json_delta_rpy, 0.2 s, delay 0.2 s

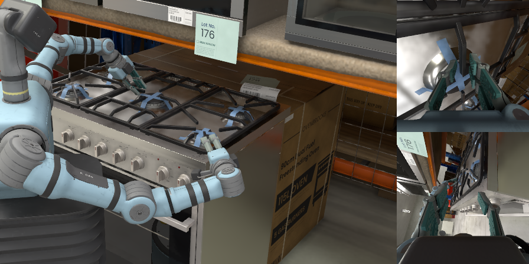R 540 48 979, 2 99 -13, 27 -13 -95, 60. L 391 702 925, 56 18 -81, 60 58 55, 26. Camera 193 -1318 1719, 20 88 -44, 98 -20 4

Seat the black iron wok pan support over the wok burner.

{"right": {"position": {"x": 0.1, "y": -0.2, "z": 0.0}}, "left": {"position": {"x": -0.5, "y": -7.2, "z": 19.7}, "rotation": {"roll": -1.1, "pitch": 0.8, "yaw": 0.4}}}
